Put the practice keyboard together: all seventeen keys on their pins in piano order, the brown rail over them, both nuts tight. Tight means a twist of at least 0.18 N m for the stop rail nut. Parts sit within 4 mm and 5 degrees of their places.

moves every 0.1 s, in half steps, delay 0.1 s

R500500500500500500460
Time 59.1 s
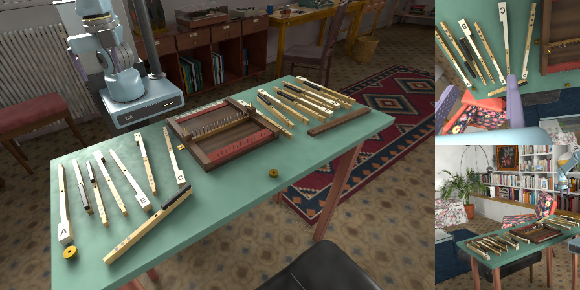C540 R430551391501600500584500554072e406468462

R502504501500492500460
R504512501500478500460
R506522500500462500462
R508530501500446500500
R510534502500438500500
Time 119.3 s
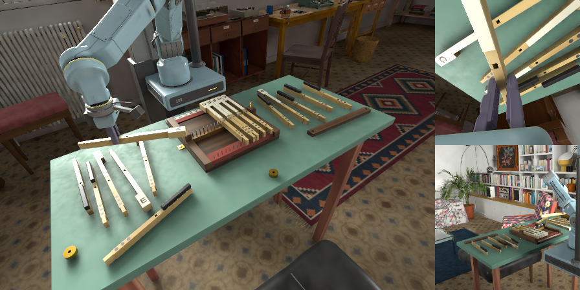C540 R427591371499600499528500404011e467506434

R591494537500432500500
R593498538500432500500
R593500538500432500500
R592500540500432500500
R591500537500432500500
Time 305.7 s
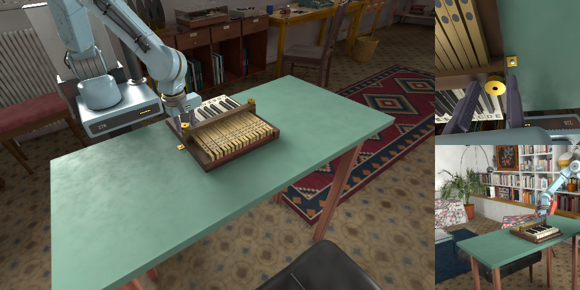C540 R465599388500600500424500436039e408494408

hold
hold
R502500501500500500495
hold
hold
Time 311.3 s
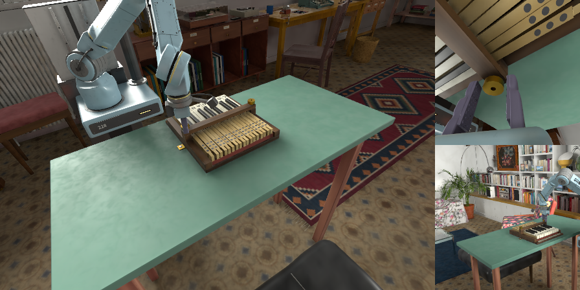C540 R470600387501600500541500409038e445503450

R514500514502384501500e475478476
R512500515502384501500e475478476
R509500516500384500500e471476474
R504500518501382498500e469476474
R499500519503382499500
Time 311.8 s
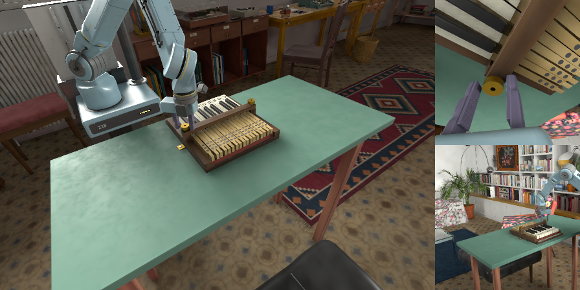C540 R472600391501600500600499507038e437497442

R495500519502384501500
R491500518500386500500
R488500515501384498500
R486500510500384500500
R483500506500382500500
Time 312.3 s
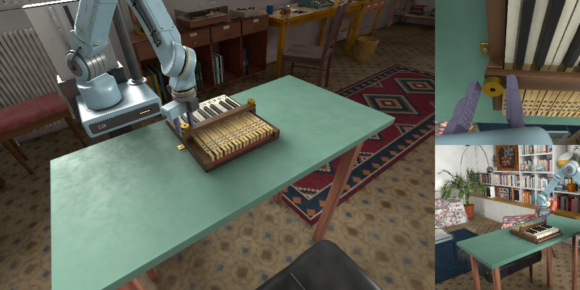C540 R469600395500600500539500592038e428491434

R483500506502384501500
R480500501503384499500
R482498496501384498500
R482498491501384498500e469496467
R485500488501384498500
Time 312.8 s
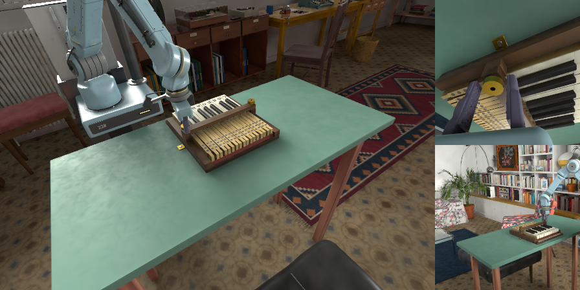C540 R465599395500600500445500583038e419489425

R488502487501384498500
R491500484500382500500
R496500482500384500500
R501500481503386499500
R502500482503392499500
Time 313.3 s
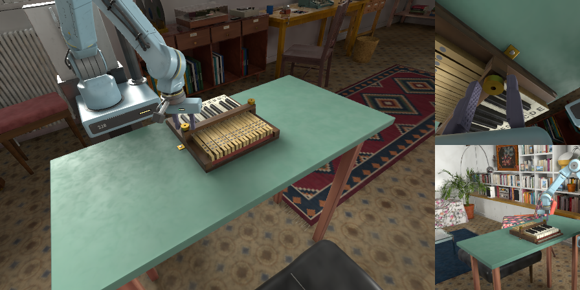C540 R463599390500600500401500490038e411491413

R503500486500408500500
R505500491500430500500
R510500497501452498500
R510500502501470498484
R507500505500486500500
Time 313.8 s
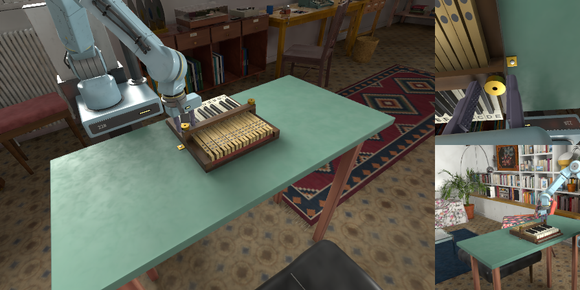C540 R465599388500600500424500435038e408494407

hold
hold
hold
R502500501500500500492
hold
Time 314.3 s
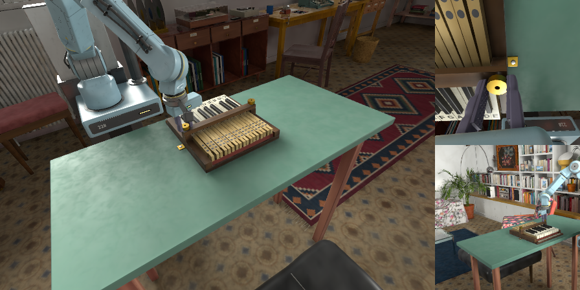C540 R465599388500600500425500434026e408494407

hold
hold
hold
R501500503500524500500
R498500506500552500500
R497502508500580500500e519488530
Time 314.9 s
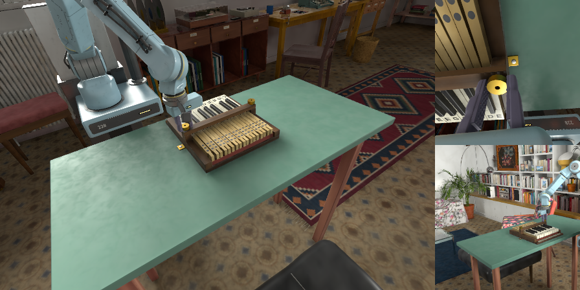C540 R465599389500600500415500448025e409494409

R498502512500602500500
R500502513499612502500
R502502513499612502500
R504502512499612502500
R507502511499614502500
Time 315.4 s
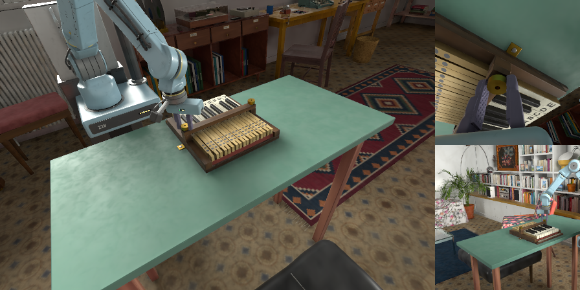C540 R465599392501600500410501544025e415490419

R509502510499614502500
R510502508499614502500
R511502504499614502500
R512502502499612502500
R510502502500582500504
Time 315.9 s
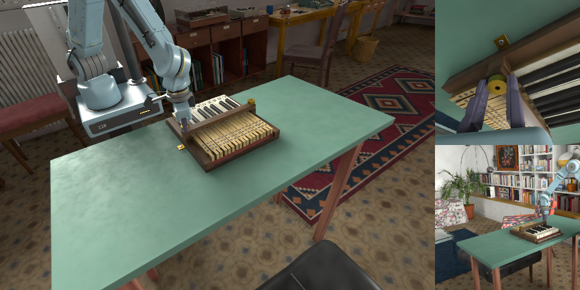C540 R467599394500600500494500600024e423490428

R506502500500554500500
R498500499500490500500
hold
R498500499500486500500
hold
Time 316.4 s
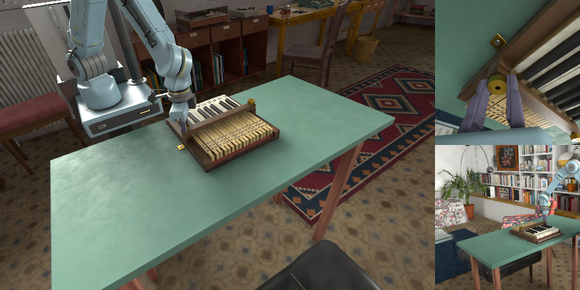C540 R468599394500600500502500600024e423490429

hold
R500500500500498500490
hold
hold
hold
R500500500500500500500
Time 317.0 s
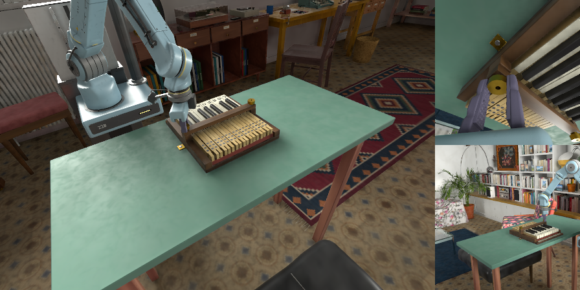C540 R468599394500600500501500600023e423490429

R500500500500508500500
R502500501500516500500
R502500501500520500500
R502500501500520500500
hold
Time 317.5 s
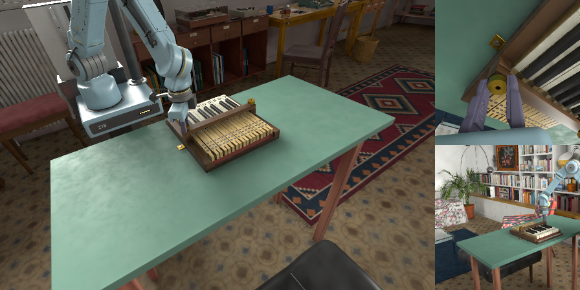C540 R468599394500600500511500599024e424491429

hold
R500500500500506500510
R500500500500504500508
hold
hold
hold
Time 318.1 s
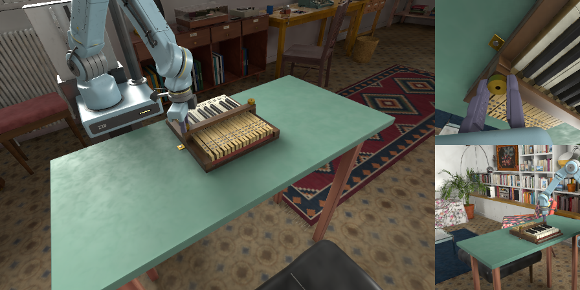C540 R468599394500600499513500599024e424491430

hold
hold
hold
hold
R500488500
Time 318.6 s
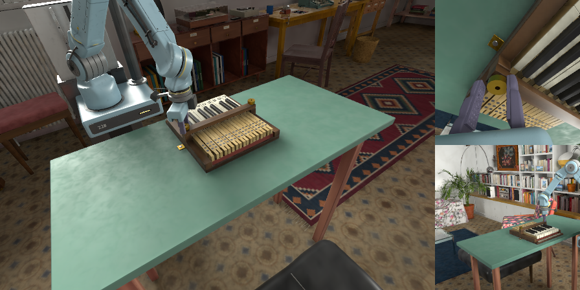C540 R468599394500600500514500599032e424491430

R499470502499502502540
R493450512500498500500
R483438528500494500500
R474432542500492500500
R468430552500492500500
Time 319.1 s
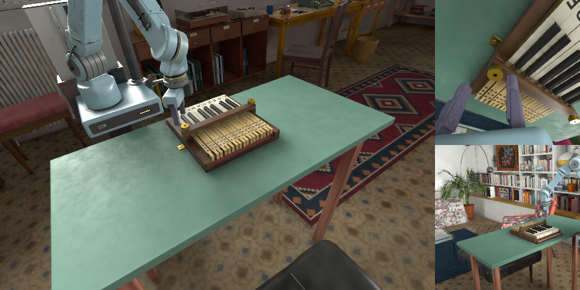C540 R464584401500600499510501599072e416482437

R466434553502492501500
R467438550502492501500
R474450542499492502500
R482462532499494502500
R489476519502496501500
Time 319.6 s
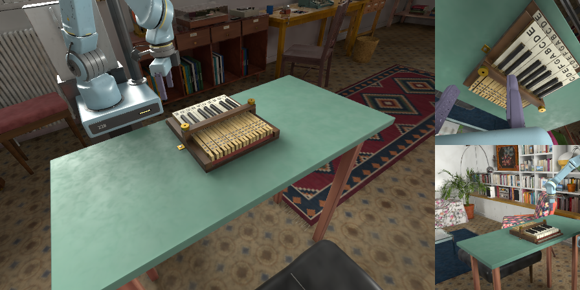C540 R457570412500600499504501600072e402473447

R492488510502498501500
hold
hold
R500500500
hold
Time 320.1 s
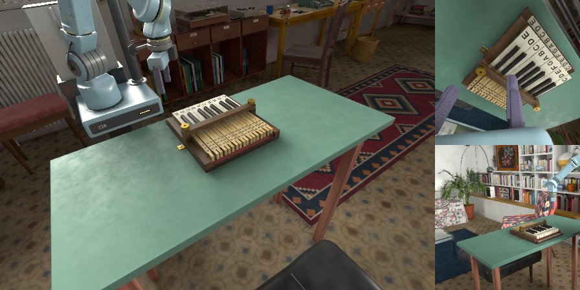C540 R456570413500600500503500600072e400472448

hold
hold
hold
hold
hold
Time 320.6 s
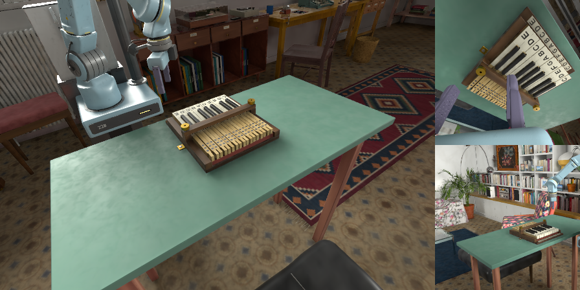C540 R456570413500600500503500600072e400472448

done
